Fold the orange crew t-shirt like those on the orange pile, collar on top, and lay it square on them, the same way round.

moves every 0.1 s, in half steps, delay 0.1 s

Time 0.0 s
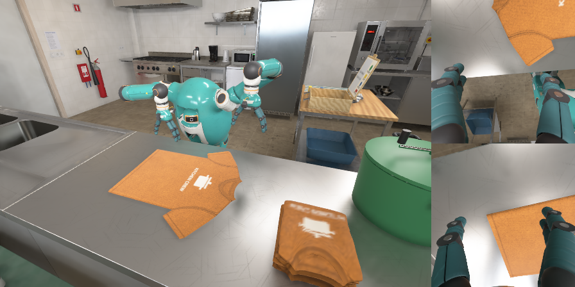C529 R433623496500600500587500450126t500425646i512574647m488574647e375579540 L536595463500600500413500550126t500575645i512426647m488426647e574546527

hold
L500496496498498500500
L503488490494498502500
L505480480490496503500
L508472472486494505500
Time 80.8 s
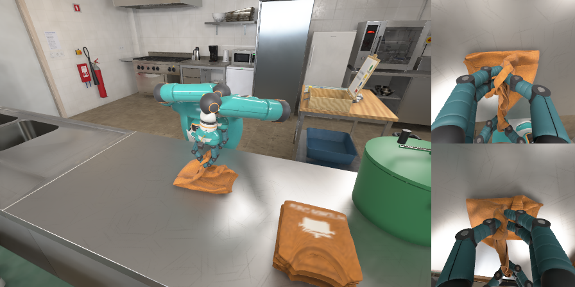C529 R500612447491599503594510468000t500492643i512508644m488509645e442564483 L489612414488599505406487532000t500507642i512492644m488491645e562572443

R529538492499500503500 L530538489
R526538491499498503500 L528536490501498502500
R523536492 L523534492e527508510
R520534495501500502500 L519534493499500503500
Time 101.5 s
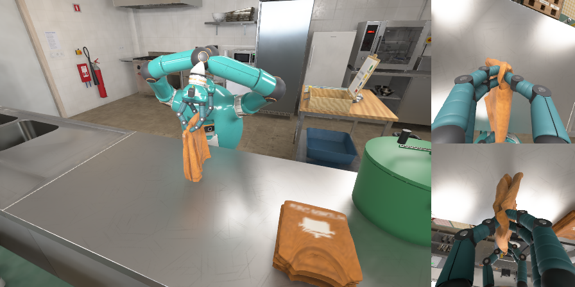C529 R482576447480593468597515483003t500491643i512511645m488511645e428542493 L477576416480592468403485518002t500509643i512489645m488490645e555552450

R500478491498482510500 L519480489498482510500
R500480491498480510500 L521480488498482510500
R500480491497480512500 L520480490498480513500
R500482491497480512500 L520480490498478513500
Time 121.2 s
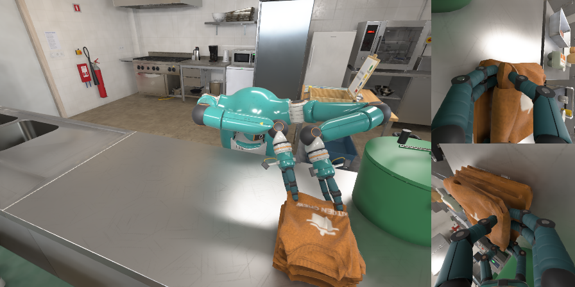C529 R563621378516573434526562574022t500480646i512519647m488519647e487576448 L593621368523571433473439426021t500520646i512482647m488481646e649572433

R499498497t500498500i500503500m500503500 L498496496t500503500i500496500m500497500
R499498497t500495500i500507500m500506500 L499496497t500505500i500493500m500494500
R499496497t500497500i500504500m500503500 L499498497t500503500i500496500m500496500
R499496497t500493500i500507500m500506500 L499496497t500506500i500493500m500493500
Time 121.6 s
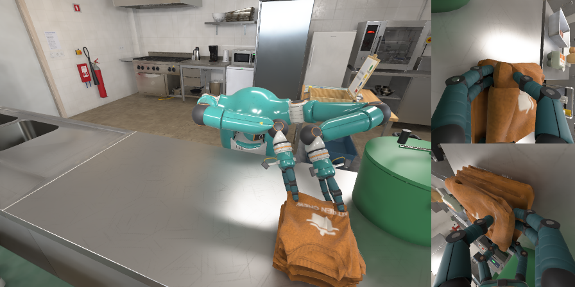C529 R563621378516573434527562574034t500474646i512525647m488525647e487576448 L593621367523571433473439426034t500526646i512475647m488475647e649571433

R498498496t500497500i500503500m500503500 L499496497t500503500i500497500m500497500
R498498496t500494500i500506500m500507500 L499496497t500506500i500494500m500494500
R499496497t500497500i500503500m500503500 L499498497t500503500i500497500m500497500
R499496497t500494500i500506500m500506500 L499498497t500506500i500494500m500494500
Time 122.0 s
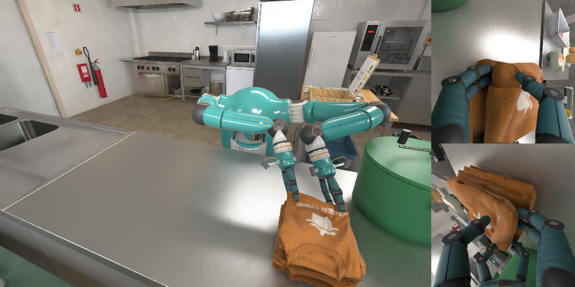C529 R563620377516573434526562574046t500468646i512531647m488531647e487576448 L592620366522571433473439426045t500532646i512469647m488469647e649571433

R499496497 L499496497
R499496497 L498496496
R499496497t500497500i500503500m500503500 L499496497t500503500i500497500m500497500
R499498502 L499496502
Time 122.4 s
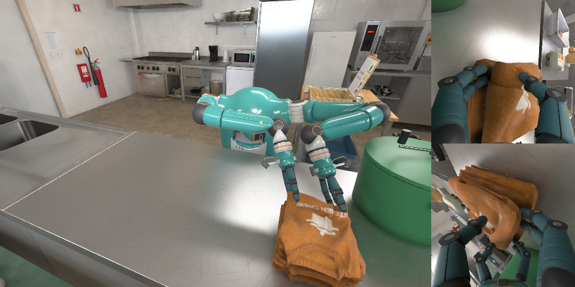C529 R563619376516573434527562574054t500463646i512535647m488535647e487576448 L592619366523571433473439426054t500536646i512465647m488465647e648571432

R500496507t500497500i500503500m500503500 L500496507t500503500i500497500m500497500
R500494512 L502496513t500503500
R503492515502502501500t500497500i500504500m500504500 L503492515502500501500t500504500i500496500m500496500
R502490520t500496500i500504500m500504500 L501488519t500504500i500496500m500496500
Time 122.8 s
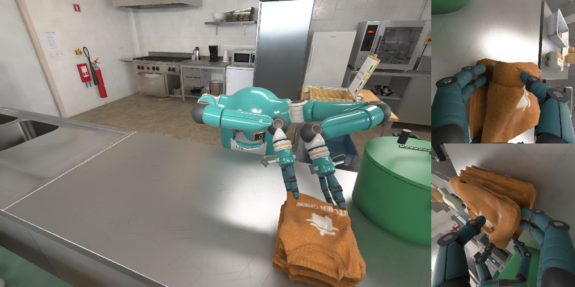C529 R562618378515573434527562574060t500461646i512538647m488538647e486575448 L592618368522571433473439426060t500539646i512462647m488462647e649571433

R502486524502500501500m500504500 L500486523503500499500t500504500i500496500m500496500
R499482525502502501500t500495500i500505500m500505500 L499484525t500505500i500495500m500495500
R498478524503502502500 L499478522502500501500
R498478524t500494500i500507500m500506500 L499476522502500501500t500506500i500494500m500494500e504484509
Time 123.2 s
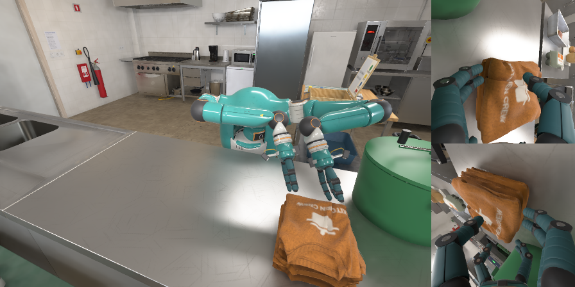C529 R563615383514574434527561575070t500456646i512543647m488543647e486572449 L592615373522572434473440425070t500544646i512457647m488457647e650569434

R496476523502502501500i500504500 L499474522503500499500t500504500i500496500m500496500e502482508
R494474522502502501500t500493500i500507500m500507500 L497472521t500507500i500493500m500493500e499484506
R491470523502502504500t500496500i500504500m500504500 L494470518503500499500t500504500i500496500m500496500
R488470521t500493500i500507500m500507500 L494470515t500507500i500493500m500493500
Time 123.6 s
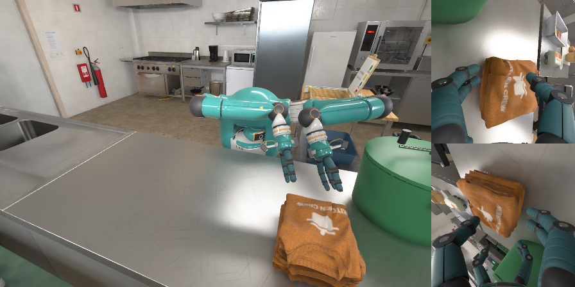C529 R562609389512575435527560575083t500449646i512549647m488549647e484568450 L592609377522573435473441424083t500551646i512451647m488451647e651566436

R488468521502502501500t500497499i500504499m500504499 L492466514502500501500t500503500i500497500m500497500
R486470520503502502500t500493499i500507499m500507499 L490466513504500500500t500507500i500493500m500493500
R483468518t500497500i500503500m500503500e490474510 L490462510t500502500i500497500m500497500
R478466517502502501500t500493500i500507500m500507500e484474512 L489462507t500508500i500492500m500492500
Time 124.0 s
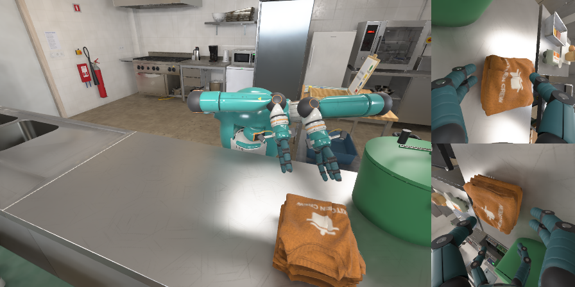C529 R559602393510577437527559576095t500443645i512556647m488556646e482564452 L590601380522574437472443423095t500557646i512445647m488445647e650563436

R477464519502502501500t500499500i500502500m500502500e481476512 L485462505502500501500t500502500i500497500m500497500
R474468517503502502500t500493500i500507500m500507500e480482511 L485464503t500508500i500492500m500492500
R472462516t500498500i500502500m500502500e478476515 L483456502503502499500t500503499i500497499m500497499
R468464516501502503500t500491500i500508500m500508500e476480514 L482456499t500508499i500492499m500492499
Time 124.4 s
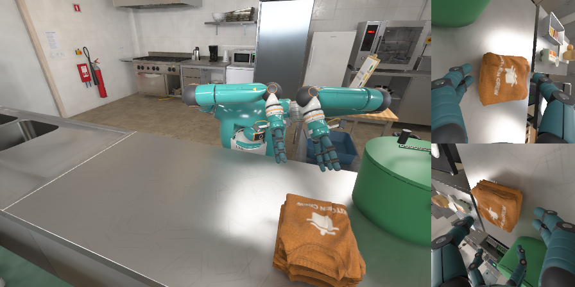C529 R553595397509578438528558576107t500437646i512561647m488561647e478559454 L587593381522575438472443422108t500563646i512438647m488438647e647560436

R463466516502502504500t500498500i500502500m500502500e472480516 L480456498t500503500i500497500m500497500
R462468513t500495501i500508500m500508500e472482516 L480460495502500501500t500507500i500493500m500493500
R462468513502502501500t500498500i500502500m500502500e473486514 L481462493t500501500i500499500m500499500
R466474510502502501500t500493500i500506500m500507500 L482466492t500505500i500495500m500494500
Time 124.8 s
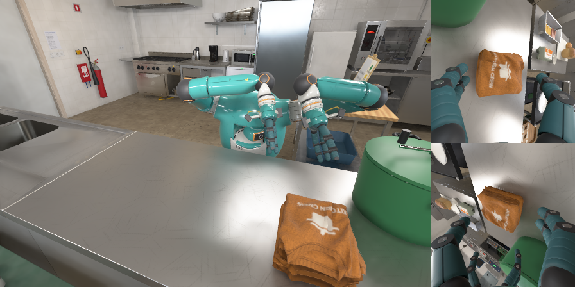C529 R545587401507578438528558577119t500432646i512568647m488568647e472554458 L583583381521576439472445421121t500570646i512431647m488431647e641556435

R472480509t500496500i500502500m500502500 L483474493501500498500t500503500i500498500m500498500
R478484506502500501500t500495500i500505500m500504500 L488482493t500505500i500495500m500495500
R484488504 L491486495m500498500
R492496502i500502500 L497492498
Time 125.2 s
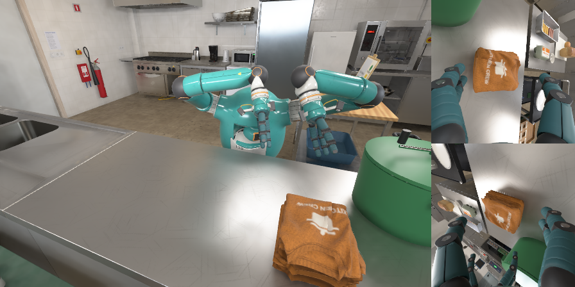C529 R539583403506579439528557577126t500426646i512573647m488573647e467553460 L579578379522577439471446421126t500574645i512427647m488427646e637553433

hold
R500500500
hold
hold
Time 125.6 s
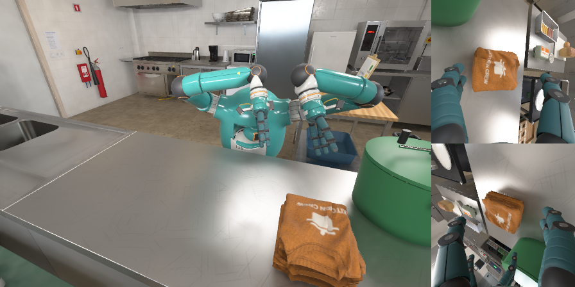C529 R539582403506579439527557577126t500425646i512574647m488574647e466552461 L579577379522576439472445421126t500575645i512426647m488426646e636553433

hold
hold
hold
hold
